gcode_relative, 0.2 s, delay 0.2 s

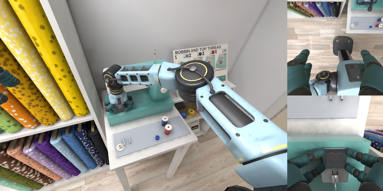R 572 -41 74, 3 0 -100, -1 100 0, 40, tips 19 -28 112, 19 28 113, -19 28 113, -19 -28 113. L 302 174 467, 0 0 -100, 0 -100 0, 112, tips 19 66 131, 19 -66 131, -19 -66 131, -19 66 131. Base. Head -18 42. Camera 133 -25 560, 71 -23 -67, -31 -95 0

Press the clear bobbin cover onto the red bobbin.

T1 G91 G1 X0.3 Y-0.2 Z2.1 A0.0 B0.0 C0.0 S40.7
T1 M100 (thumb) 0.0 -4.4 2.5
T1 M100 (index) 0.0 6.3 2.6
T1 M100 (middle) 0.0 6.2 2.6
T1 M100 (ring) 0.0 -5.4 2.6
